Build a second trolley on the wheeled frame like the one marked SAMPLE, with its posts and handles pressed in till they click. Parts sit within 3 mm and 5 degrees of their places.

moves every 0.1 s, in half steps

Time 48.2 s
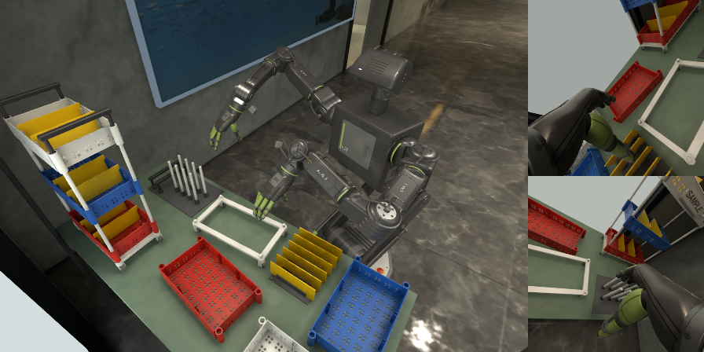C540 R455669508500600501414501449096t515488623i521606624m504606625r487607622l472604602e517608584 L499676421501600500586500552096t515512623i521394624m504394625r487393622l472396602e569646377

R502498500 L502498500
hold
Ri501500500r500489501l500498501
Ri502500500m501500500r500458494l502476507
Rm502500500r502436467l506446496
Rm502500500r503448447l507438468
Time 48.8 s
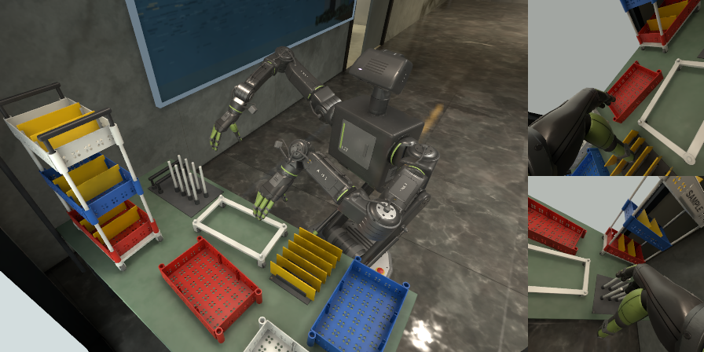C540 R455670508501600501414501449096t515488623i523605624m505606625r488565615l474579609e517608584 L499676421501600500586500552096t515512623i521394624m504394625r487393622l472396602e569646377

Ri501500500r502476454l504461454
Rr501496475l502487462
Rl500501484
Rr500500498l501500495
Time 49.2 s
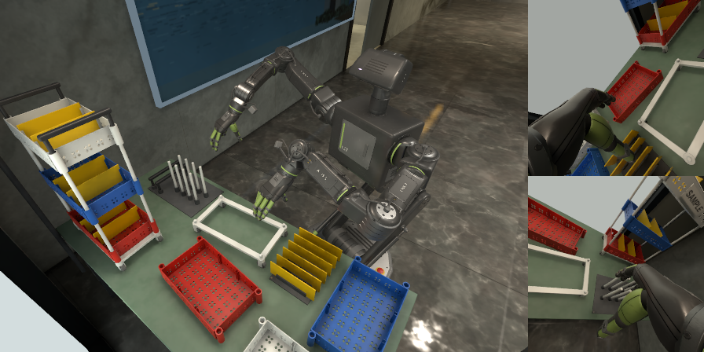C540 R455670508501600501414501449096t515488623i524605624m506606625r490540568l478539562e517608584 L499676421501600500586500552096t515512623i521394624m504394625r487393622l472396602e569646377

Rr500500498
Rl500500498 Li501500500r500511501l500502501
Li502500500m501500500r500542494l502524507
Rl500500499 Lm502500500r502564467l506554496
Li502500500r503553447l507562468
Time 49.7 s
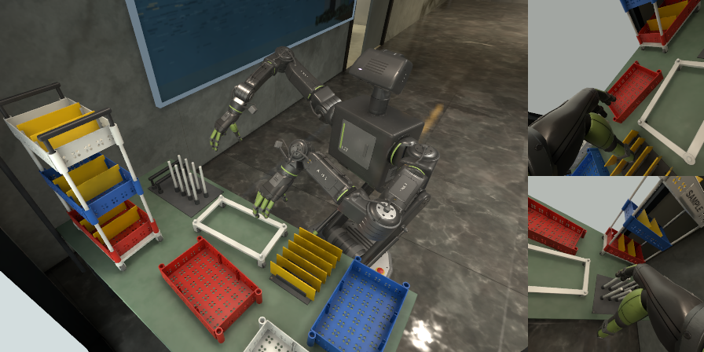C540 R455670508501600501414501449096t515488623i524605624m506606625r490540566l478539560e517608584 L499676421501600500586500552096t515512623i523395624m505394625r488435615l474421609e569646377

Lr502525453l504539454
Lr501504475l502513464
hold
R504496500t500501500i500499500m500499500 Lt500499500i500501500m500501500r500500497l501500494
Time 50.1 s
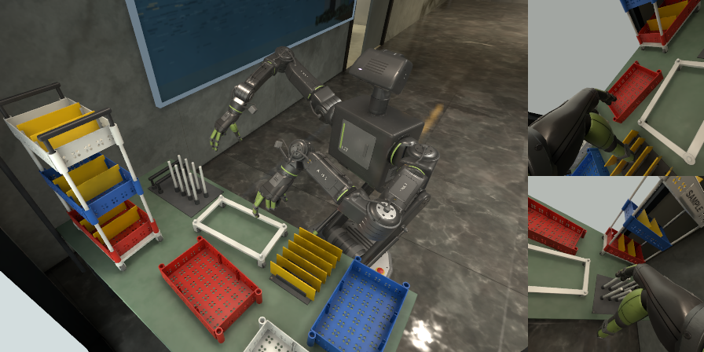C540 R455670508501600501414501449096t515488623i524605624m506606625r490540566l478539560e517608584 L499676421501600500586500552096t515512623i524395624m506394625r490460568l478461564e569646377

R515498510t500512501i500485501m500488500 L493508495498502502500t500488501i500515501m500512500
R535504530 L478526486499504506500i500515501
R542504538t500514501i500487500m500488500 L474534485497506508500t500485501i500513500m500512500
R538504534498498502500t500511500i500489500m500488500e522580554 L478530486497506508500t500487500i500511500m500512500
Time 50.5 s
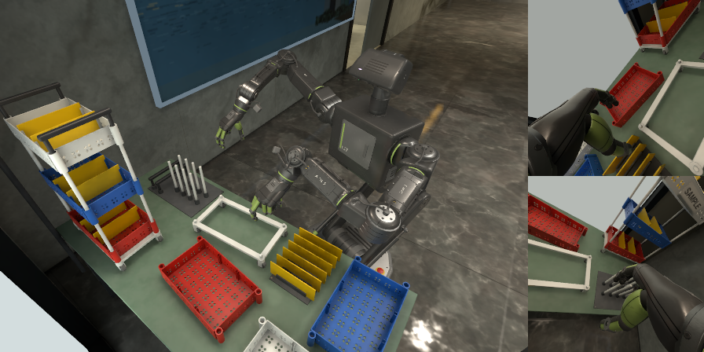C540 R460670513500600501414501449078t515500624i524590625m506595625r490540566l478539560e521615591 L495681419498600498587503549078t515500624i524410625m506406625r490460566l479461560e570649377

R533502527498496504500t500512500i500488500m500488500e513600549 L481524488497504506500t500486500i500512500m500512500
R532504519498492504500t500513500i500488500m500488500e527534529 L481522488497504506500t500487500i500512500m500512500
R531502523498492502500t500512500i500488500m500488500e554450514 L481522490499504506500t500488500i500512500m500512500
R533500531498494502500t500510500i500495500m500488500e568436515 L482524486499504506500t500490500i500505500m500512500
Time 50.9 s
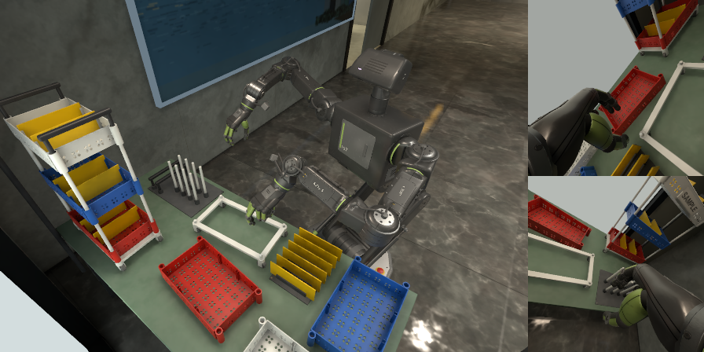C540 R465672518498600499416498445052t515513624i524578625m506582625r490540566l478539560e528621598 L490686417494600496588507546051t515486624i524422625m506418625r490460566l479461560e570652377

R541498540495492507500t500508500i500495500m500495500e581460521 L476530484497506508500t500498500i500505500m500505500
R548498549491486509500t500502500m500496500 L468538483495506511500t500498500m500504500
R550496553489482511500t500502500 L466542484495508513500t500497499i500503499m500503499l500500499
R551490559487482511500t501513497i499493499m500491498r500501499l501500499 L464544482495508513500t500498500i500501500m500502500
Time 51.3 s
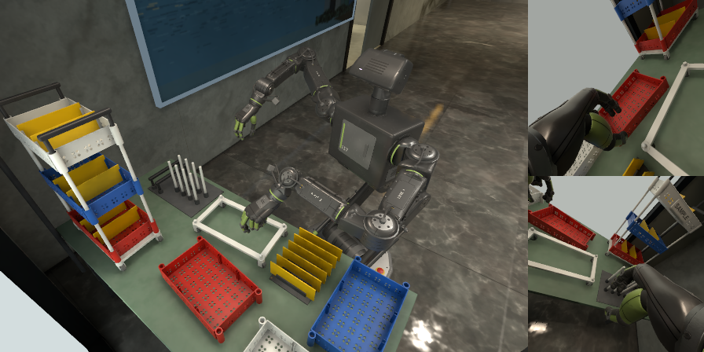C540 R474671527493599493421490439037t515521624i524572625m506573625r490540566l478539560e548614603 L484693414487599494589514543038t515480624i524428625m506427625r490460566l479461560e571657377

R550476567487480513500t500507499i500496500m500496499 L461548478495508513500t501486497i499508499m500507498r500499499l500500499
R546462571486476516500t500499500i500501500m500501500r500501500l501500500 L457550478495508513500t500500501i500499500m501500500r500499500
R534444571484472518500r500500501l500500501 L459548478495508513500
R521426566484470518500 L464542480497508510500t499506501e497520508
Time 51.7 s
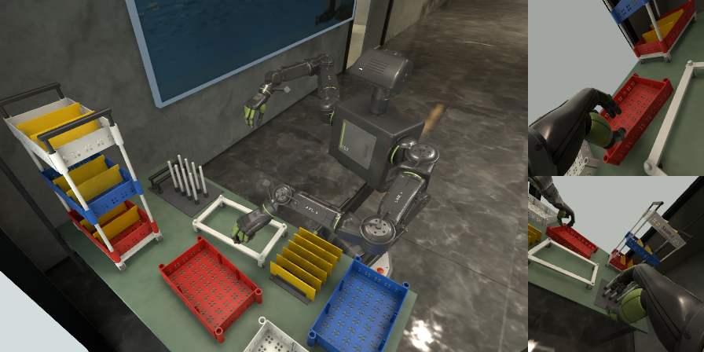C540 R484663542482596478436472429031t515524624i523570625m506571625r490541566l479539559e571628609 L474705409478597491590524535030t515475624i524430625m506430625r490459566l479461559e571664378

R510424553487476513500 L476528486499504506500e498508504
R500434540491482509500 L491510493498502504500
R498456522496490504500
hold
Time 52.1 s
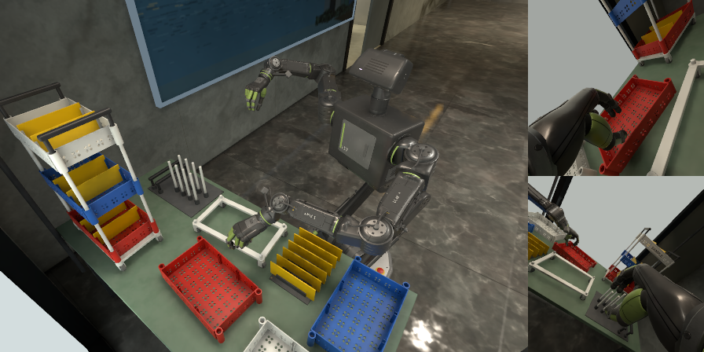C540 R484650551478592468449461424034t515522624i523571625m506572625r490540566l479539560e572637610 L470709407474596491590527533034t515477624i524428625m507429625r490459566l479461559e571665379

hold
hold
R500498498
hold
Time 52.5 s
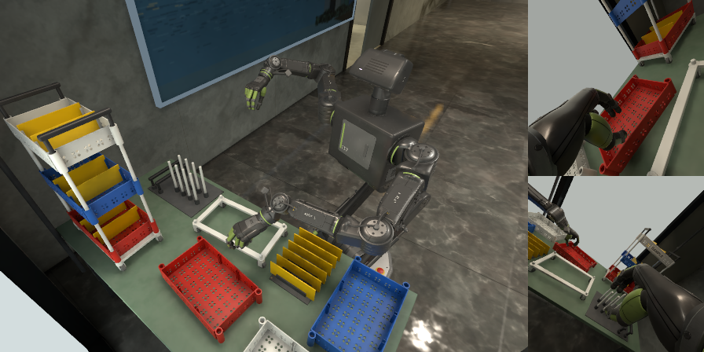C540 R484650551479592468449461423034t515522624i523571625m506572625r490540566l479539560e571637610 L471709407474596491590527533034t515477624i524428625m507429625r490459566l479461559e571665379

hold
R502496498
L502496498
hold
hold
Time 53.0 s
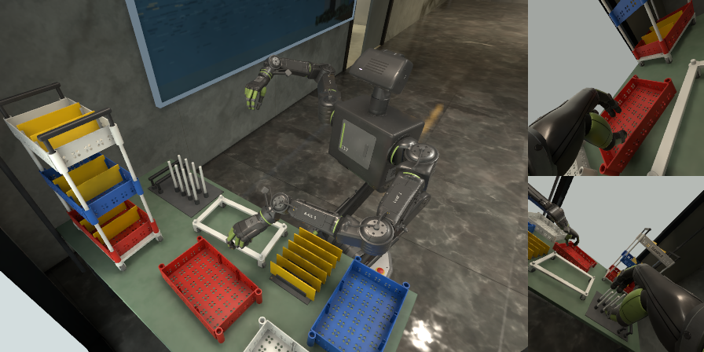C540 R484650551479592468449462423034t515522624i523571625m506572625r490540566l479539560e571637610 L471709407474596491590527533034t515477624i524428625m507429625r490459566l479461559e571665379

hold
B500499501
B500493506
R500498498 L500500500 B500485513
B500475520
